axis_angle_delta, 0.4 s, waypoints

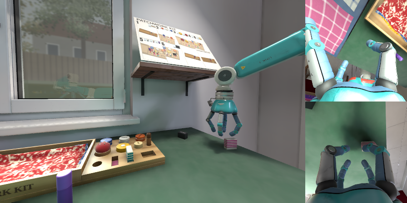R 314 -514 854, 2 0 -100, -98 -19 -2, 44, tips 0 -29 123, 29 0 123, 0 29 123, -29 0 123. L 440 251 969, 0 1 -100, 88 -47 0, 67, tips 0 40 124, 96 0 109, 0 -40 123, -96 0 109. Base. Head -36 2. Camera 152 -53 987, 81 -59 -4, -59 -81 0

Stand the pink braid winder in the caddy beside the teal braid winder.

right position: -1.8 -3.4 -1.3; rotation: -0.07 0.32 0.95 3.0; gripper: 4.4; thumb: 0.0 -0.1 0.0; index: 0.0 0.0 0.0; middle: 0.0 0.0 0.0; ring: 0.0 0.0 0.0
left position: 0.0 0.0 0.0; gripper: 6.6; thumb: 0.0 0.0 0.0; index: 0.0 0.0 0.0; middle: 0.0 0.0 0.0; ring: 0.0 0.0 0.0
